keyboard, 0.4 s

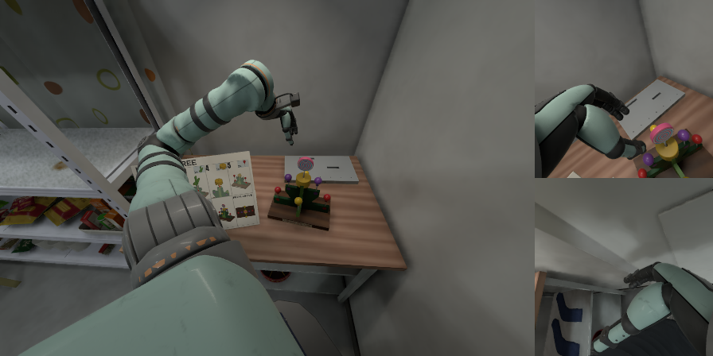R 246 584 -189, -12 27 95, 74 67 -10, 81, tips 13 -10 103, 18 89 104, 3 90 105. L 58 274 453, 35 93 -10, -25 0 -97, 43, tips 13 -11 105, 17 -67 106, 4 -68 105. Base. Head 56 42. Camera 640, -4 70 72, 100 5 0

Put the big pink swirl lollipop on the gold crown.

esc
